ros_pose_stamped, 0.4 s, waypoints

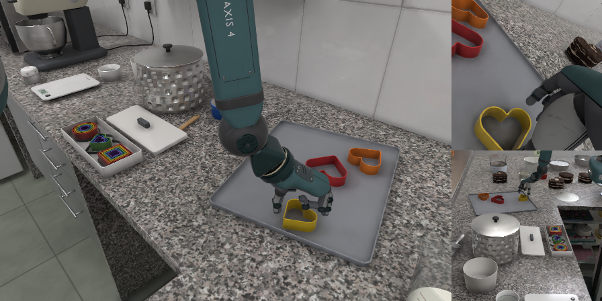R 550 -203 48, 10 13 -99, 79 -61 -1, 52, tips 15 1 124, 15 92 125, 6 43 74. Base. Camera 190 -519 498, 43 71 -56, 84 -53 -3
pose: {position: {x: 0.5504, y: -0.2035, z: 0.0475}, orientation: {x: -0.894, y: -0.440, z: -0.073, w: 0.039}}
gripper: {position: 0.0515}
thumb: {thumb_x: 0.0154, thumb_y: 0.0011, thumb_z: 0.1242}
index: {index_x: 0.0152, index_y: 0.0919, index_z: 0.1254}
middle: {middle_x: 0.0064, middle_y: 0.0433, middle_z: 0.0742}
base: {forward: 0.0000, left: 0.0000, turn_left: 0.000}

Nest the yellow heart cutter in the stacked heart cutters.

pose: {position: {x: 0.5506, y: -0.2029, z: 0.0310}, orientation: {x: -0.894, y: -0.440, z: -0.074, w: 0.039}}
gripper: {position: 0.0436}
thumb: {thumb_x: 0.0151, thumb_y: 0.0059, thumb_z: 0.1242}
index: {index_x: 0.0152, index_y: 0.0882, index_z: 0.1254}
middle: {middle_x: 0.0064, middle_y: 0.0434, middle_z: 0.0737}
